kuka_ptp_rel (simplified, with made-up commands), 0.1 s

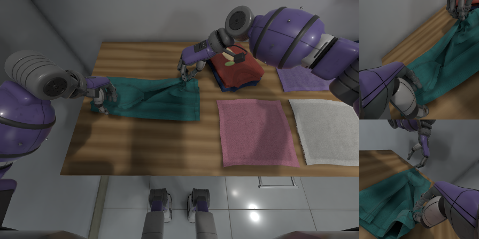R joints 94 34 -81 80 111 -55 -63, 522 -32 833, 0 14 -99, -4 99 14, 0, tips 18 45 122, 24 58 126, 4 53 124, -13 51 122. L joints 33 46 -12 132 38 -92 31, 399 235 836, -20 2 -98, -97 10 20, 42, tips 14 -19 124, 21 -75 125, 4 -75 125, -12 -76 122. Torso joints 405. Base. Head 0 66. Camera 154 0 1262, 41 0 -91, 0 -100 0

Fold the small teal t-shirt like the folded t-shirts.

R: PTP_REL {A1 0.37, A2 -0.15, A3 0.48, A4 -0.41, A5 0.28, A6 -0.48, A7 0.16}
